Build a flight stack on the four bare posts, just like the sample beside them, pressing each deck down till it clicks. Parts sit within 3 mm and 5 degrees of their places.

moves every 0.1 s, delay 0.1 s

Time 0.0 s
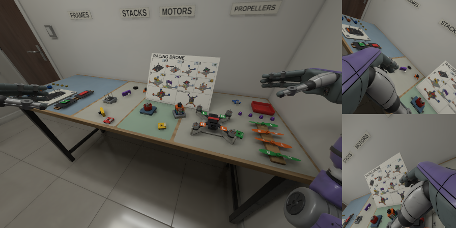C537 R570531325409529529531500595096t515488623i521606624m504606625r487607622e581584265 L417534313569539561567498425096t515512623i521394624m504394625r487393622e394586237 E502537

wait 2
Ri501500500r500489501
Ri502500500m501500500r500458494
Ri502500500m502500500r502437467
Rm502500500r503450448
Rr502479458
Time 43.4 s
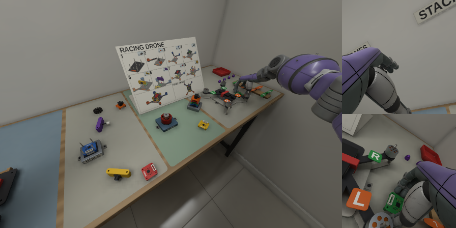C543 R599591393499600502469498595043t515515625i523573626m507573626r490540566e595536298 L389502305473587540569547445096t515512623i521394624m504394625r487393622e381524234 E482543

Ri500493500m500494500
Rt500502499i500498499m500497499
Rt500507499i500497499r500500499
Rt501509499r500500497
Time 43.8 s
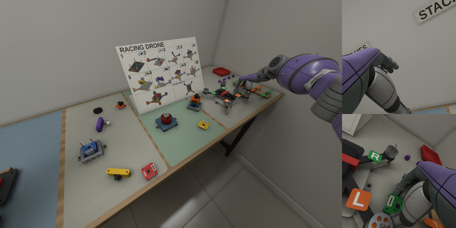C543 R599591393499600502469498595037t515515625i524567625m507568625r490540566e594536298 L389502305473587540569547445096t515512623i521394624m504394625r487393622e381524234 E482543

hold
Rr500500497
Ri500497499r500500497
hold
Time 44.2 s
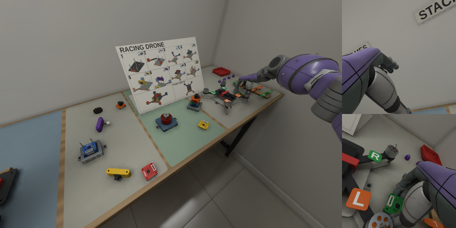C543 R599591393499600502469498595037t515516625i524567625m507568625r490540562e595536298 L389502305473587540569547445096t515512623i521394624m504394625r487393622e381524234 E482543

hold
R500498501500500500500r500501498
R500493501
R500485501
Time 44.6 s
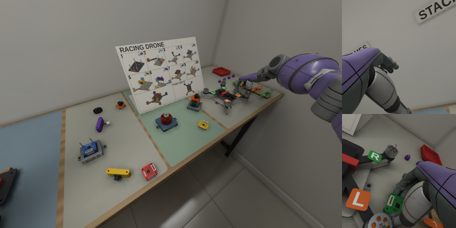C543 R599591393499600502469498595036t515517625i524568625m507568625r490541560e594536298 L389502305473587540569547445096t515512623i521394624m504394625r487393622e381524233 E482543

R500477499
R499469499500499500500
R496463499502497499500m499497499e507482494
R486461498507494497500
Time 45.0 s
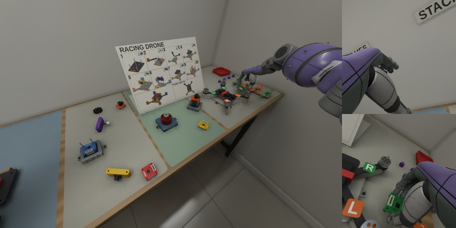C543 R599580393499600502468498595036t515517625i524568625m507568625r490541559e596532297 L389502305473587540569547445096t515512623i521394624m504394625r487393622e381524233 E482543

R476460495513491495500
R466469492518490494500
R457483490522490493500
R447493489524488493500
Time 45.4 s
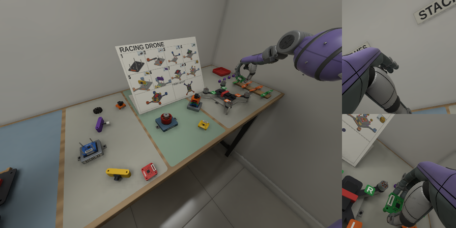C543 R588565391506597524456481588036t515517625i524568625m506568625r490541559e605527288 L389502305473587540569547445096t515512623i521394624m504394625r487393622e381524234 E482543

R442499488523486494500
R438502485518484495500
R438501483509484497500e499500502
R440500481502484498500e495495508
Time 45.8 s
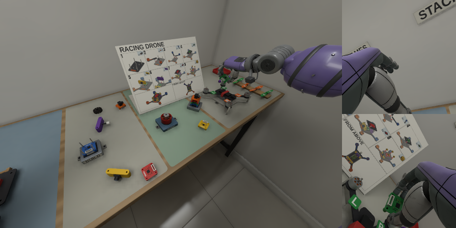C543 R560564386505585553435462566036t515517625i524568625m506568625r490541559e611529281 L389502305473587540569547445096t515512623i521394624m504394625r487393622e381524234 E482543

R440500478499484498500
R444501475498484497500
R443501472499483497500
R444501471499483498500
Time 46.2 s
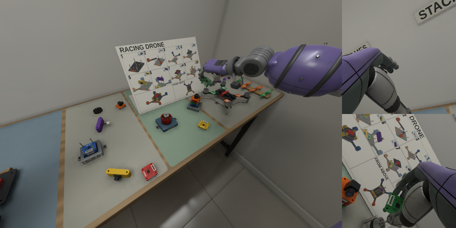C543 R534564375496585552420466549036t515517625i524568625m506568625r490541559e608528285 L389502305473587540569547445096t515512623i521394624m504394625r487393622e381524233 E482543

R445500472499483498500
R444500472499483497500e484494518
R444500472499483497500e482492519
R444499471500482498500
